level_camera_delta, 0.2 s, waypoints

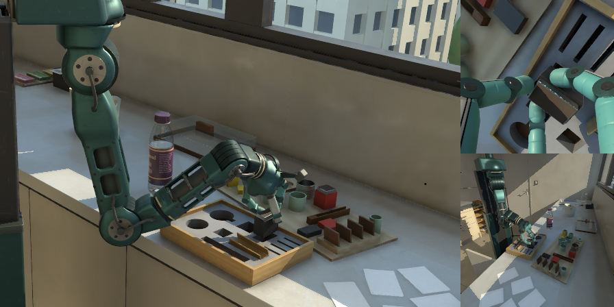R 148 699 1513, 30 88 36, -64 46 -61, 25, tips 0 -13 147, 21 12 151, -22 12 151. Base. Camera 1663, 2 35 94, 100 -7 0

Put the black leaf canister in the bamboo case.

R501511494505501503485t500501499i482490491m517490491 B500500500
